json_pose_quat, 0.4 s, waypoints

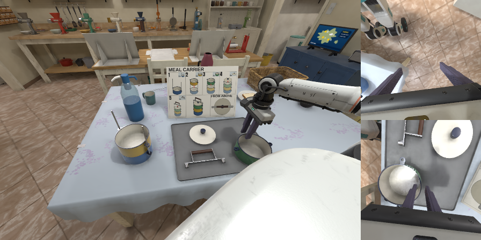R 283 -558 840, -1 0 -100, 88 -47 0, 29. L 400 401 1008, 0 0 -100, 0 100 0, 128. Base. Head -37 42. Camera 137 -50 1307, 59 -45 -67, -60 -80 0
{"right": {"position": [0.283, -0.558, 0.840], "rotation": [0.001, -0.856, -0.516, 0.002], "gripper": 0.029}, "left": {"position": [0.400, 0.401, 1.008], "rotation": [0.000, -0.001, 1.000, 0.000], "gripper": 0.128}, "base": [0.000, 0.000, 0.000], "head": [-0.647, 0.733]}

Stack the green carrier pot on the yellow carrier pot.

{"right": {"position": [0.283, -0.557, 0.822], "rotation": [0.000, -0.856, -0.516, 0.000]}, "head": [-0.646, 0.733]}
